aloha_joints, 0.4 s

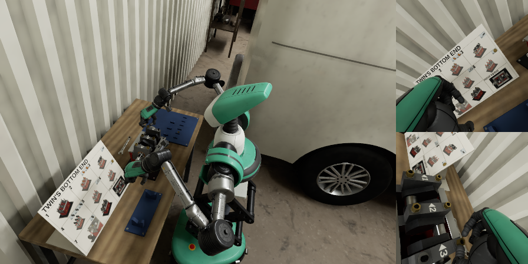R joints 128 53 -118 111 97 -45 13, 516 -119 185, 1 -2 -100, 73 68 -1, 8, tips 18 31 107, 18 63 108, 6 44 74, -10 39 64, -22 39 58. L joints 104 101 -66 134 90 -82 33, 380 340 282, 0 1 -100, -100 1 0, 22, tips 15 -21 124, 15 -72 125, 6 -43 74, -10 -40 66, -21 -39 60. Torso joints 230. Base. Camera 96 935 1112, 9 -77 -63, -96 -23 14
[1.818, 1.764, -1.153, 2.341, 1.566, -1.422, 0.584, 0.23, 0.015, -0.021, 0.124, 0.015, -0.072, 0.125, 0.006, -0.043, 0.074, -0.010, -0.040, 0.066, -0.021, -0.039, 0.060, 2.236, 0.923, -2.054, 1.936, 1.686, -0.794, 0.230, 0.08, 0.018, 0.031, 0.107, 0.018, 0.063, 0.108, 0.006, 0.044, 0.074, -0.010, 0.039, 0.064, -0.022, 0.039, 0.058, 0.230, 0.000, 0.000, 0.000]

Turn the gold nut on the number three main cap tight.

[1.820, 1.764, -1.151, 2.339, 1.568, -1.425, 0.583, 0.23, 0.015, -0.021, 0.124, 0.015, -0.073, 0.125, 0.006, -0.044, 0.073, -0.010, -0.040, 0.066, -0.021, -0.039, 0.060, 1.941, 0.850, -1.749, 1.608, 2.189, -1.108, -0.870, 0.08, 0.017, 0.030, 0.107, 0.018, 0.063, 0.108, 0.006, 0.044, 0.074, -0.010, 0.040, 0.066, -0.021, 0.039, 0.060, 0.229, 0.000, 0.000, 0.000]
